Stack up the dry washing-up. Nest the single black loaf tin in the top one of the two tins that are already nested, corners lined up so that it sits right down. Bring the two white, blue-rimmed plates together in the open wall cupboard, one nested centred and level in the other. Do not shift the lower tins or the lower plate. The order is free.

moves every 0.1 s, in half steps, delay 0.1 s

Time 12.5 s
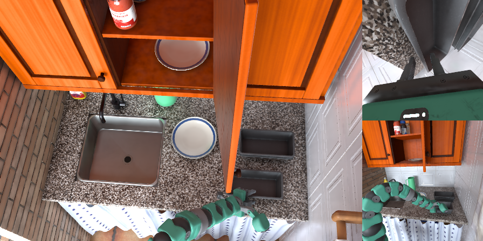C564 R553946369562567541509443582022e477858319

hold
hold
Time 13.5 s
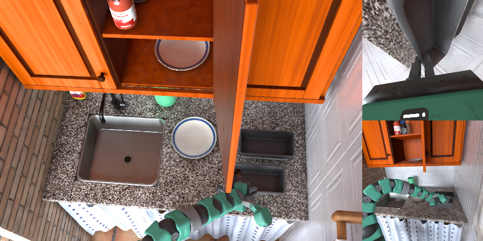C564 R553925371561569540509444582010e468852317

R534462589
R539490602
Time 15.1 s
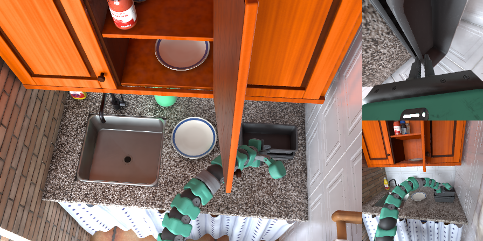C564 R571924416562567541508442581010e487868348

R497540501
R498530499
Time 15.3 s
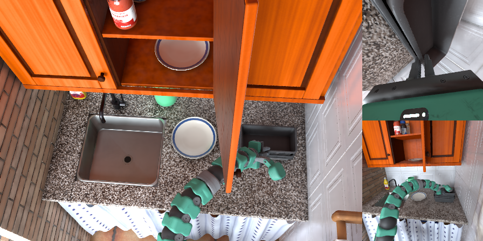C564 R571929416561567542509442581010e487870349

R499520497
R500514500
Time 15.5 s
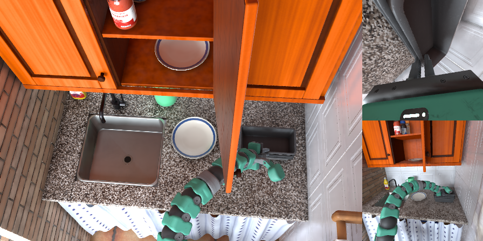C564 R571933416561567541509442581010e487872350

R498506499
hold
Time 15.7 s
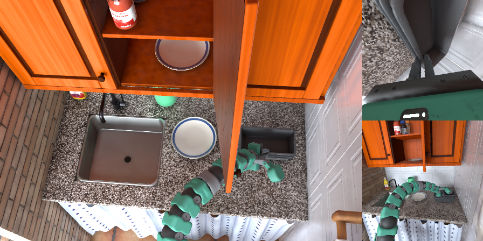C564 R571934416561567541509442581010e487873350

hold
hold
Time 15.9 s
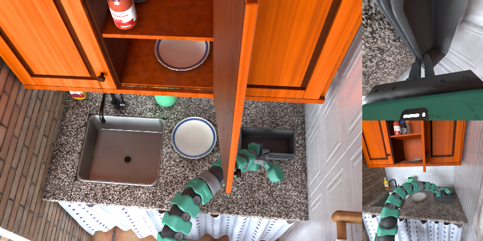C564 R571935416561567541509442581010e487873350

hold
R501494498
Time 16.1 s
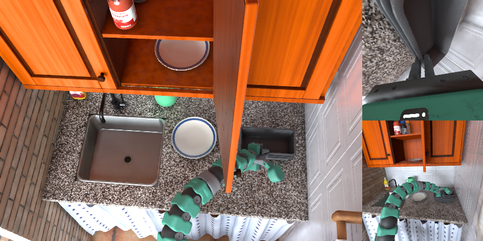C564 R571935416561567541509442581010e487873350

hold
hold
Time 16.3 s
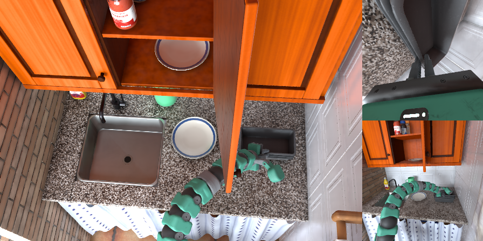C564 R571935416561567541509442581010e487873350

hold
R501496498501500498540
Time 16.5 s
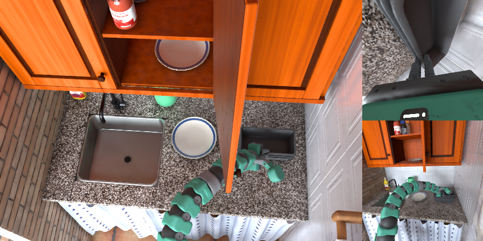C564 R571935416561567541509442581010e487873350

R501496498501500498540
R501496498501500498540
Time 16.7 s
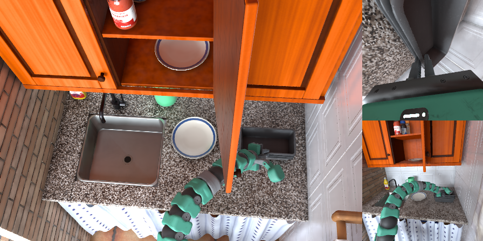C564 R571934416561567542509442581015e487873350

R499498497500500500524
hold
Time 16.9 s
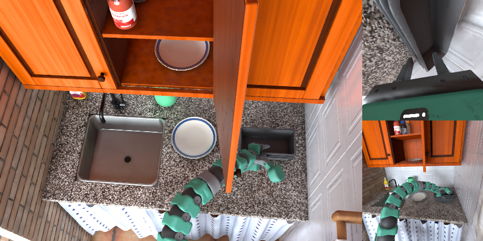C564 R571934416562567542509442581050e487873350

hold
R492488494
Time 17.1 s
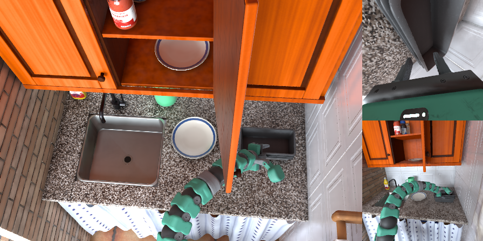C564 R571934416561567541509442581055e487873350

R479470485
R454460478504500501500
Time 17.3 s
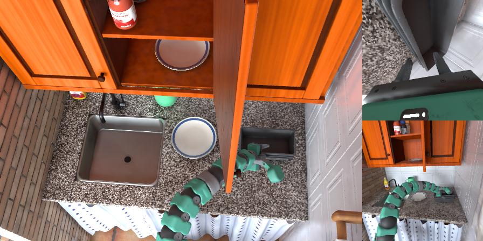C564 R570933415561567542509442581055e486872350

R426462476508500503500
R405476483511498505500
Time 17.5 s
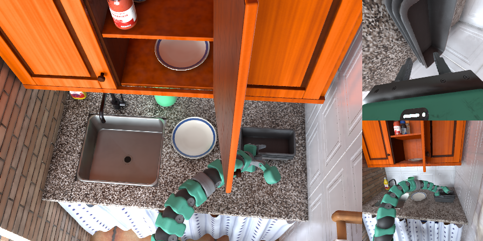C564 R564929413561566543509440580055e481869348

R395500498515498506500
R392518509517498507500
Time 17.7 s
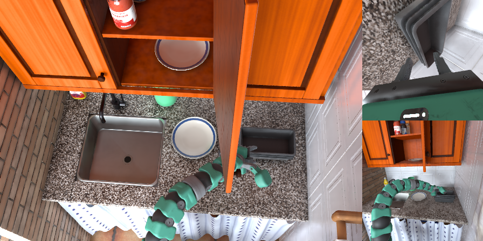C564 R553927412559565548509436576055e473864344

R390520509519498508500
R392524506519500508500
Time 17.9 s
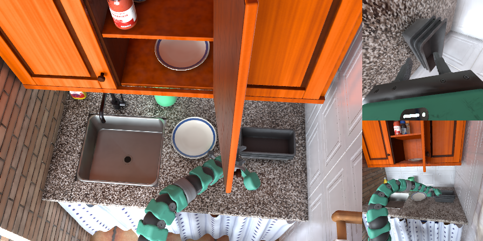C564 R542930412557563552510431572055e464863342

R391524508519500508500
R391520511519498508500
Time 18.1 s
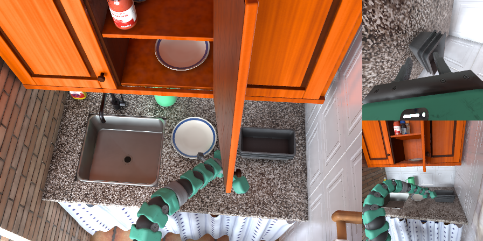C564 R530932413556560557512426566055e457863339

R392520509519496508500
R392520509519498508500
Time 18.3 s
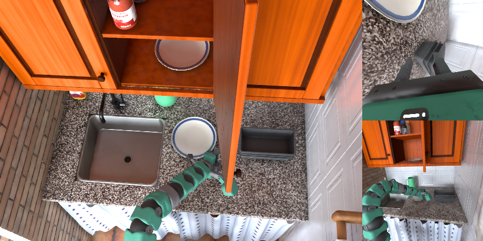C564 R518935414554557562513422561055e451863337

R391520508519498508500
R391520508520498506500
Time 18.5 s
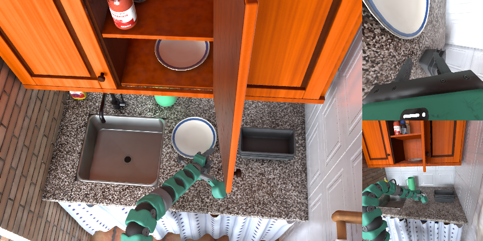C564 R507937415552554567515418555055e446863334

R393522507520498506500e444518491
R391522508519496508500e441522494
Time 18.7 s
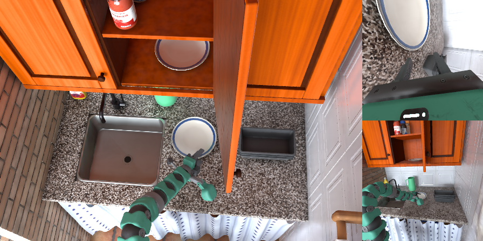C564 R495940416550550571517414548055e440865333

R393522507517496507500e446522494
R406516506515498506500e455518498
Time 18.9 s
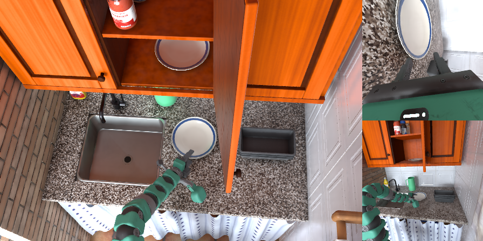C564 R484942417548545575518411542055e433867332

R426514505513498506500e466514501
R456510501507498505500e482510502
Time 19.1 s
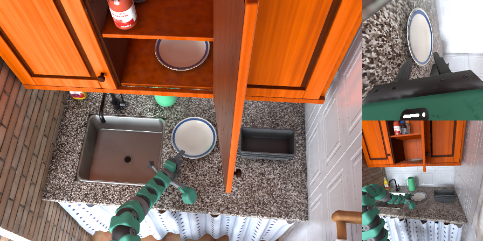C564 R476944418548543577519410538055e428869331

R483504500
R498498499500500500500
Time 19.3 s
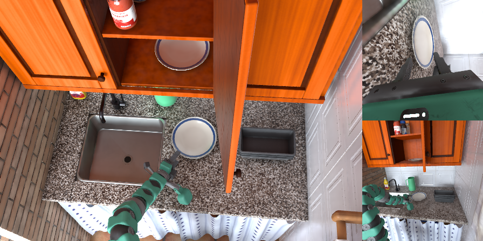C564 R470945418546541579521409535055e425870331

hold
R500498500
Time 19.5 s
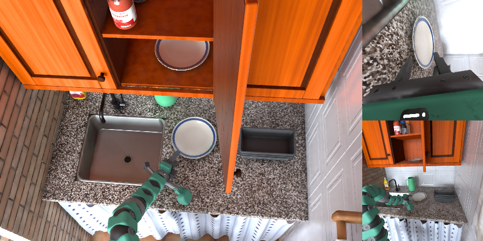C564 R470945418546541579521409535055e425871331

R508504506
R520516516
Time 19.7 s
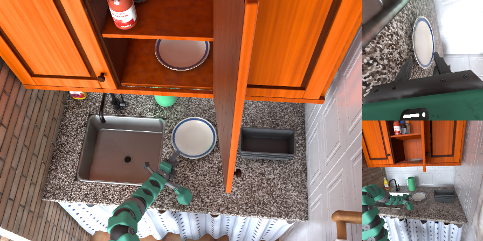C564 R471945418546541579521409535055e425871331

R529522525
R531522529
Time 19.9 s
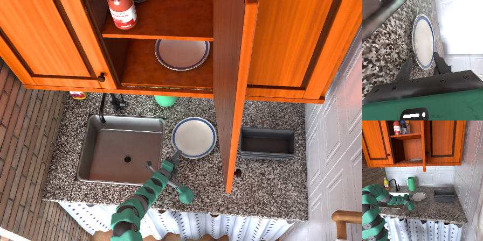C564 R473948420546541578520409536055e428871334

R529512529
R521506529
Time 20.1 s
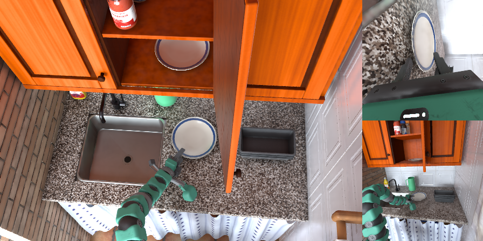C564 R476950424546541578521409536055e432873339

R518500527
R515500525
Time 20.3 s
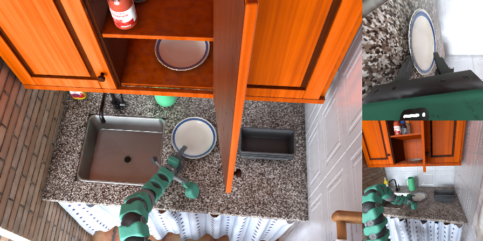C564 R478951427546541579521409536055e435874342

R512500518
hold
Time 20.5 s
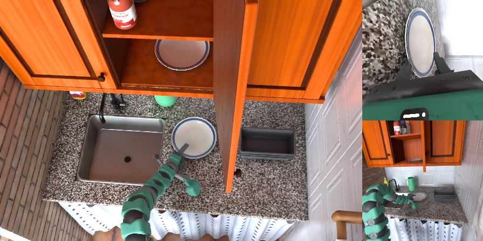C564 R480951430546541578521409536055e437875344

hold
hold
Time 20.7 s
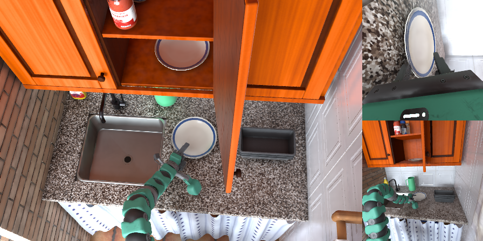C564 R480951430546541578521409536055e437875345

R500496500503500499460
R500496500503500499460
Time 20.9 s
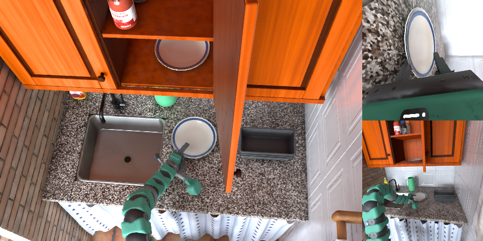C564 R480951430546541579521409536055e437875345

R501496498500500500460
R501496498500500500484
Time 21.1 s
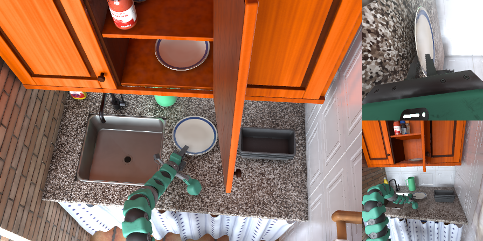C564 R480951430546541579521409535007e438875345

hold
hold
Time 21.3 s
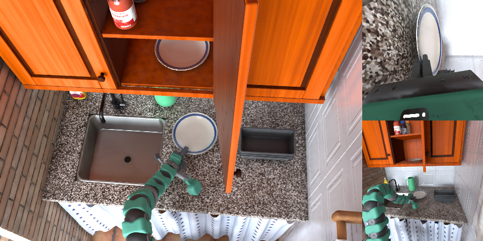C564 R481952430546541579521409535004e438875345

R498482499
R498460499501500498500e481484482
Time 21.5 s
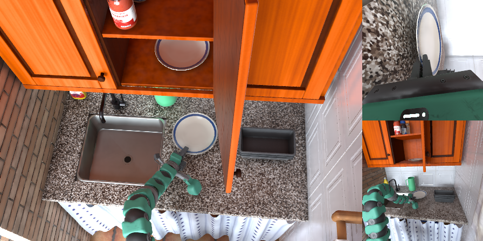C564 R481951430546542578521409536004e438875345

R493434495e469472464
R488412489e457468449
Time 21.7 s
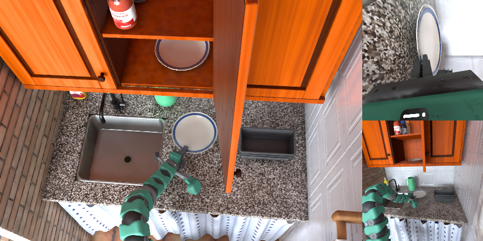C564 R481947430546543578521410537004e436873344

R474404478504498498500e443472435
R460408466504496498500
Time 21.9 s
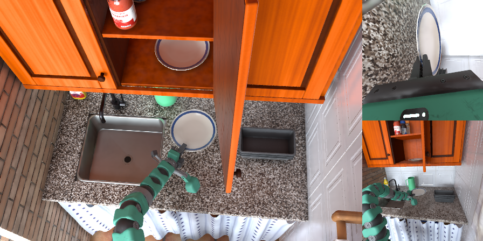C564 R479937429546543578521410537004e431869338

R450424456
R447440457503498499500
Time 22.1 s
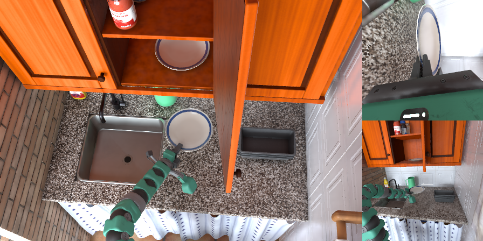C564 R474928424545542579521409537004e423867330

R446446456501498498500
R446444451501498498500e438524424
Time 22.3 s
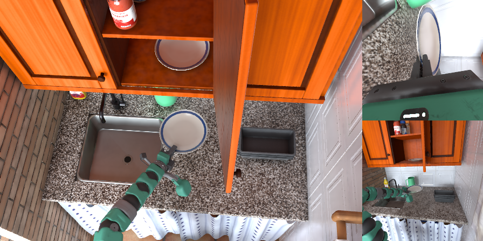C564 R469922420544543579521410537004e414870321

R441438448502498497500e456502422
R440434447504496498500e466494419
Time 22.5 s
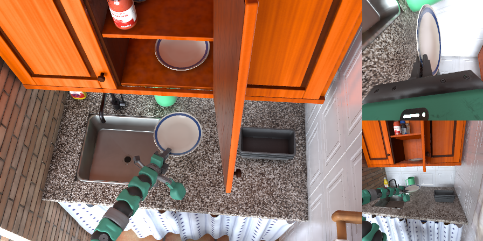C564 R463916415544543579521410537004e406874313

R436436444e471492418
R438434446503496499500e479484420
